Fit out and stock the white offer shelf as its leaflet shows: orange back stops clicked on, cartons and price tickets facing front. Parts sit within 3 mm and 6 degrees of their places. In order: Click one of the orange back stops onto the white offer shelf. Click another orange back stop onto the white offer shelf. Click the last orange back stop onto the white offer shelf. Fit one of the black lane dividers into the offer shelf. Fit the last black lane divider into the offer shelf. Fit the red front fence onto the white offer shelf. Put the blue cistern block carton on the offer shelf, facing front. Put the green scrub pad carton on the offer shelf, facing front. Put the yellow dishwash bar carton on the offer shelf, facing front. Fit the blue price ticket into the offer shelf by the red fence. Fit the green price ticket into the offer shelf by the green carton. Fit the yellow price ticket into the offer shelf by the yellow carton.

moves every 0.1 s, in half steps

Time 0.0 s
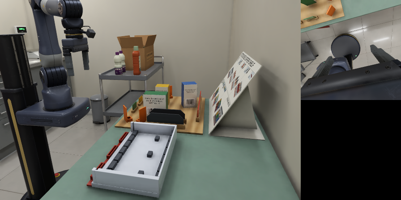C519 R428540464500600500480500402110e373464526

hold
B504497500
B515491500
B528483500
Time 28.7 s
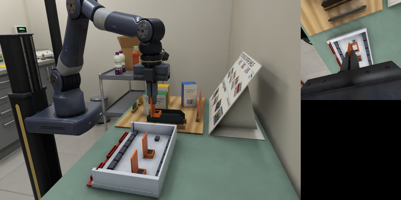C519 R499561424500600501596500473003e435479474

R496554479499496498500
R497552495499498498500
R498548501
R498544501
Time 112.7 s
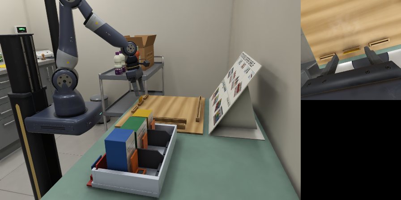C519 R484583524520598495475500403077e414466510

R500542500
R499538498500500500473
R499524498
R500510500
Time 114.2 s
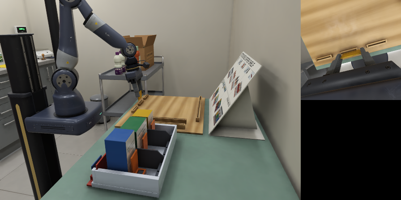C519 R483582519520598495475500403055e412466509

R487472391
R483486377
R482494375
R481500371
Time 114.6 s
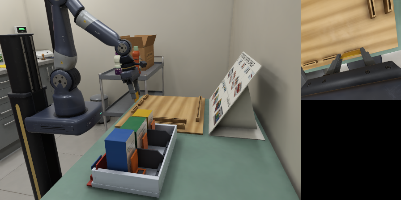C519 R480578494520598496475501403055e406465504

R483500370
R484500371497500499500
R483500374
R483502374
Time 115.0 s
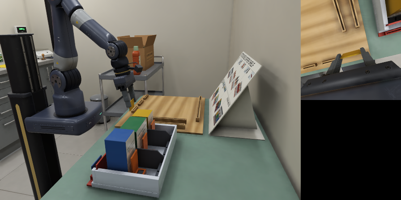C519 R477578467520598496475501403055e408465499

R484502371
R484504379
R485508387
R487516401
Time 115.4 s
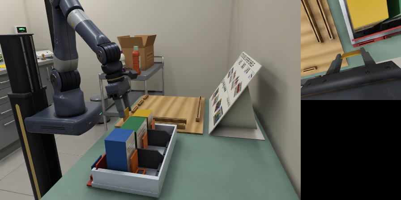C519 R473578441520598496475501403055e414467488

R490522417
R494530448
R497534478
R498524494
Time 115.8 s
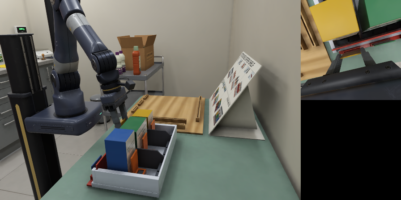C519 R472584429520598495475500403055e418471479

R499510498
hold
hold
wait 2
R499500503
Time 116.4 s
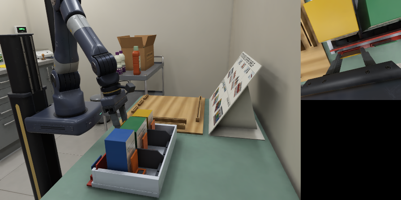C519 R472586429520598495475500403055e419471479

hold
hold
hold
R500506500
R500514500
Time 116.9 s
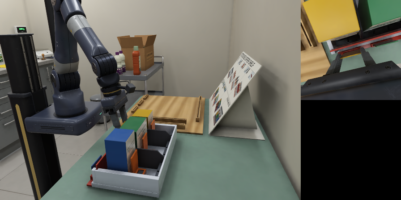C519 R472586429520598495475500403055e419471478

R500516500
R500514500
R498516501
R498516501
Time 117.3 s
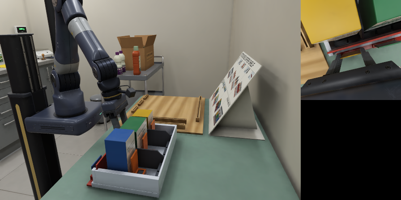C519 R472590429520598495475500403055e421472476

R500510500
hold
hold
R500502500500500500513
hold
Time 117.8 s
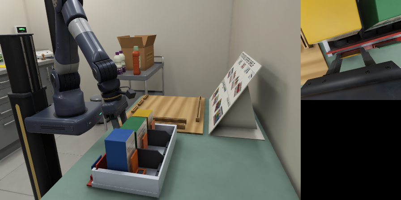C519 R472591429520598495475500403058e422473476

hold
hold
R498488501
R498472501
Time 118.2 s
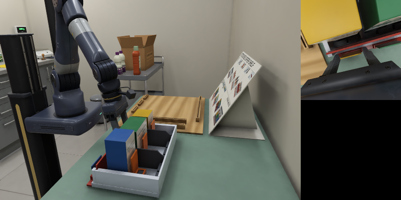C519 R472591429520598495475500403068e421473476

R495452496
R486432490501500502500
R468426478502500506500
R443430461503500512500
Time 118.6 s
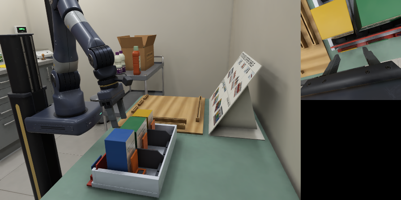C519 R469577426518598495475500403068e415469482

R424440447506500516500
R416446443504500517500
R417448445504500517500
R425454449503500515500
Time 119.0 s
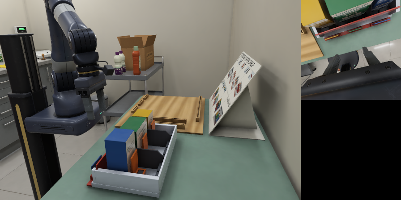C519 R454566416508600498475500403068e410468481

R442464460503500512500
R459476472501500509500
R474486483502500506500
R489494495
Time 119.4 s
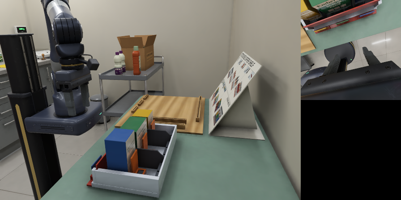C519 R442559408501600500475501403068e408469479

hold
hold
hold
hold
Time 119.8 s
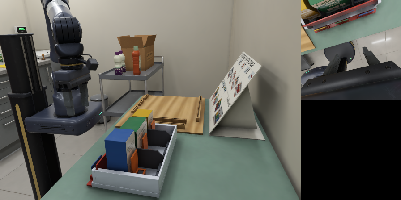C519 R442559408500600501475501403068e408469479

hold
hold
hold
hold
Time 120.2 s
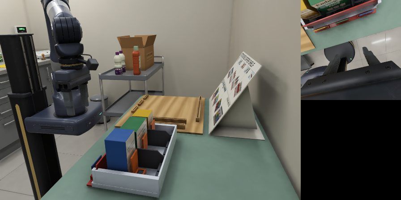C519 R442559408500600500475500403068e408469479

done
